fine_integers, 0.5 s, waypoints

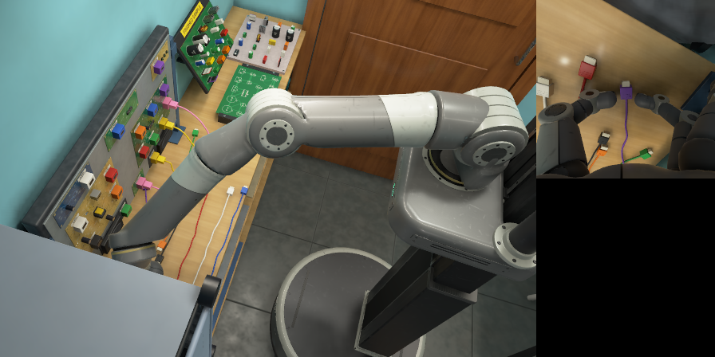R 643 347 809, 3 5 -100, 92 40 5, 25, tips 0 -25 158, 30 125 156, 0 23 160, -30 125 157. Base. Camera 342 651 1946, 8 -56 -83, -95 -31 11
64250,34743,80855,-17207,-26225,-900,2548,0,-2535,15801,3034,12494,15643,0,2343,15971,-3034,12485,15681,0,0,0

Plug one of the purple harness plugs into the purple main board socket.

64552,34780,80029,-17225,-26250,-965,2587,0,-2558,15809,3034,12507,15630,0,2396,16010,-3034,12505,15717,-6,0,-1
